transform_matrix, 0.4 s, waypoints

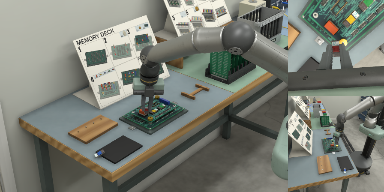R 625 103 88, 11 -6 -99, -87 -49 -7, 13. Base. Camera -7 1537 1004, 36 -80 -48, -92 -40 -2
matrix: 0.481 -0.869 0.115 0.625 -0.870 -0.489 -0.056 0.103 0.105 -0.073 -0.992 0.088; gripper: 0.013
base: 0.000 0.000 0.000

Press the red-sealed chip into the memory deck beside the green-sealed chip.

matrix: -0.146 -0.989 0.026 0.639 -0.989 0.146 -0.011 0.009 0.007 -0.028 -1.000 0.083; gripper: 0.000
